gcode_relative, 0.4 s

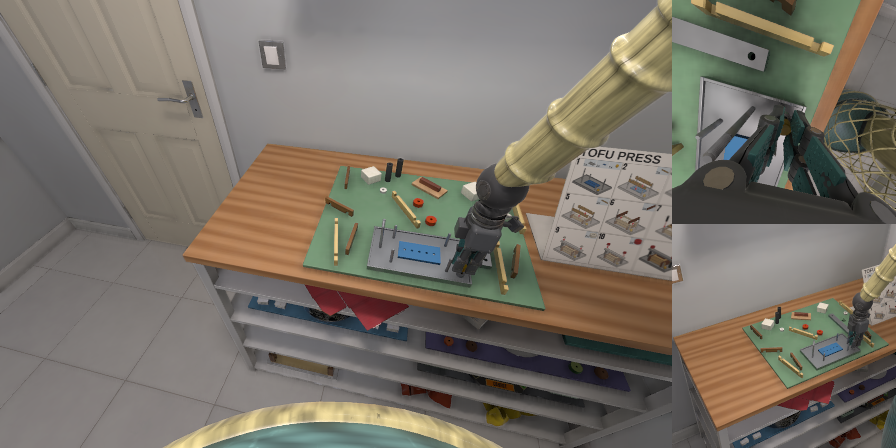R 598 -282 67, 0 0 -100, -98 18 0, 11. Base. Camera 132 3 641, 71 3 -70, 5 -100 0

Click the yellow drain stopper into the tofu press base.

G91 G1 X0.0 Y-0.9 Z-3.0 A0.0 B0.0 C0.0 S0.4
